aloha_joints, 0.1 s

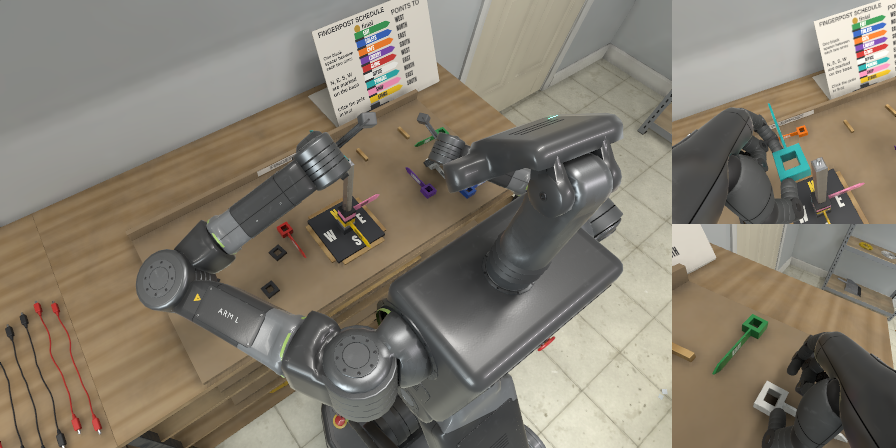R joints 14 45 -26 113 4 -101 122, 430 -393 53, 37 2 -93, 4 -100 -1, 25, tips 17 19 106, 16 74 108, 6 43 74, -10 40 66, -22 39 59. L joints 78 30 -63 127 55 -91 95, 400 -7 312, -1 -42 -91, -100 1 1, 16, tips 17 -25 107, 17 -67 108, 6 -45 62, -10 -43 56, -22 -42 51. Torso joints 340. Base. Camera -76 328 1004, 43 -31 -85, -57 -82 1
[1.363, 0.516, -1.103, 2.211, 0.954, -1.593, 1.656, 0.17, 0.017, -0.025, 0.107, 0.017, -0.067, 0.108, 0.006, -0.045, 0.062, -0.010, -0.043, 0.056, -0.022, -0.042, 0.051, 0.237, 0.793, -0.457, 1.964, 0.078, -1.758, 2.123, 0.26, 0.017, 0.019, 0.106, 0.016, 0.074, 0.108, 0.006, 0.043, 0.074, -0.010, 0.040, 0.066, -0.022, 0.039, 0.059, 0.340, 0.000, 0.000, 0.000]

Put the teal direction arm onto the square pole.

[1.359, 0.518, -1.106, 2.216, 0.941, -1.592, 1.658, 0.01, 0.018, -0.036, 0.102, 0.019, -0.054, 0.103, 0.006, -0.045, 0.062, -0.010, -0.043, 0.056, -0.021, -0.042, 0.051, 0.259, 0.732, -0.469, 1.899, 0.031, -1.814, 2.175, 0.27, 0.017, 0.019, 0.107, 0.016, 0.074, 0.108, 0.006, 0.044, 0.074, -0.010, 0.040, 0.066, -0.022, 0.040, 0.058, 0.340, 0.000, 0.000, 0.000]
